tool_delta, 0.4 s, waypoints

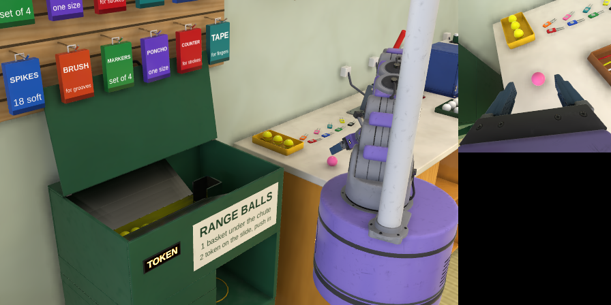R 447 851 1883, -41 65 64, 84 1 54, 79. Base. Camera 1850, 1 42 91, 100 -1 0

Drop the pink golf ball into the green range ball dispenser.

R476505588500499500500 B500500500
